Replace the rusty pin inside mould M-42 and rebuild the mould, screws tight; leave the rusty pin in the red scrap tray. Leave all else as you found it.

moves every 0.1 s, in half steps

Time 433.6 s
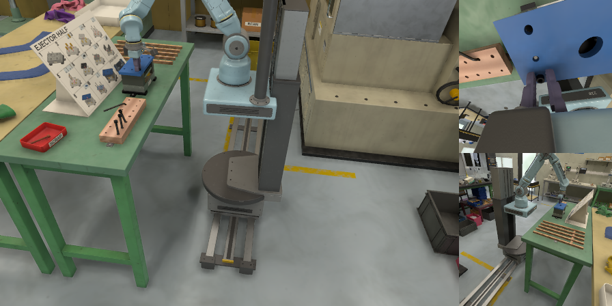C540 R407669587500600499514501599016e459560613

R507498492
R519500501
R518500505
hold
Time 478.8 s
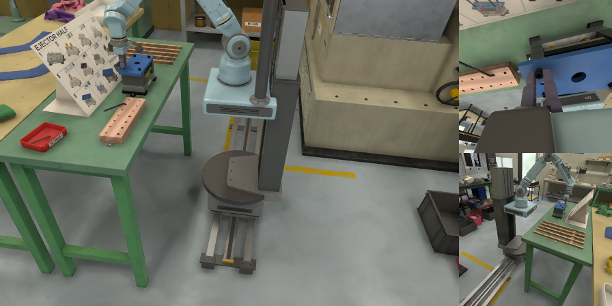C540 R392667589500600500514500599012e454564604

hold
R500502500
hold
R500502500
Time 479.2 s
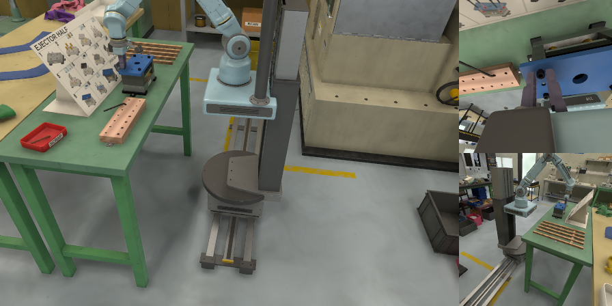C540 R392667589500600500514500599016e453564604

hold
hold
R495506502
R489508502
R486506497
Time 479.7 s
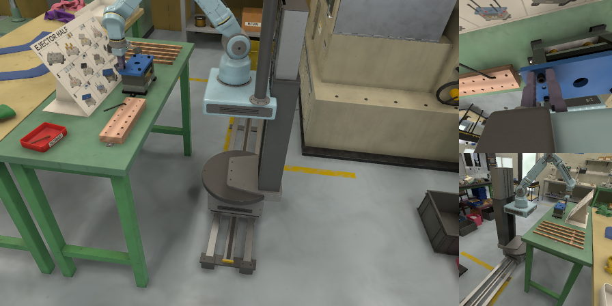C540 R390669589500600500514500599016e452565604

R490504492
R514502491
R535500492
R536500501
